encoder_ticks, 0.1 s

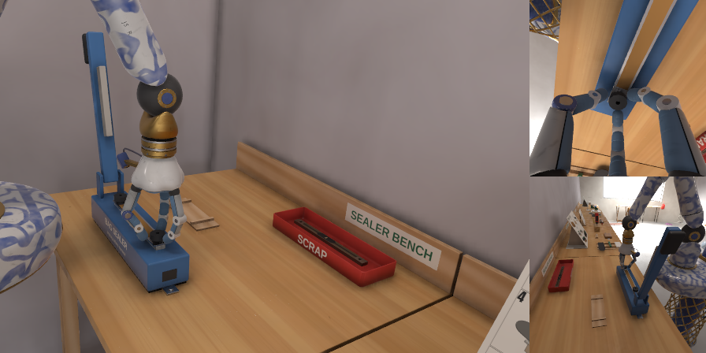R joints 28 21 14 134 -11 27 4, 371 -85 92, -1 0 -100, 99 -15 -1, 34, tips 0 -25 146, 21 12 146, -22 13 147. Torso joints 575. Base. Camera 57 -813 490, 57 75 -33, 81 -57 9
2367,2284,2209,3572,1918,2352,2092,34,0,-25,146,21,12,146,-22,13,147,575,0,0,2048

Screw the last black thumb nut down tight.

2440,2293,2287,3572,1864,2358,1833,33,0,-24,146,21,12,146,-22,12,147,575,0,0,2048
